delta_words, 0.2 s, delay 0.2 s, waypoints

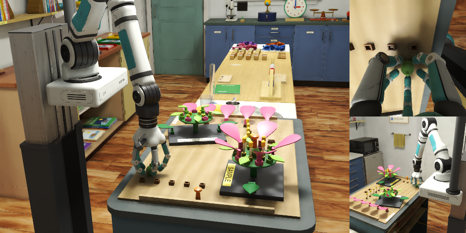R -97 598 1210, 0 100 0, -38 0 93, 45, tips 0 -31 147, 29 -10 146, 18 24 147, -18 25 146, -28 -9 146. Base. Camera 634, -1 33 94, 100 3 0

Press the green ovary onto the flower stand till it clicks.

R right 0 tipaway 0 close 16t500509499i493503500m494492499r505493500l508502500 B500500500
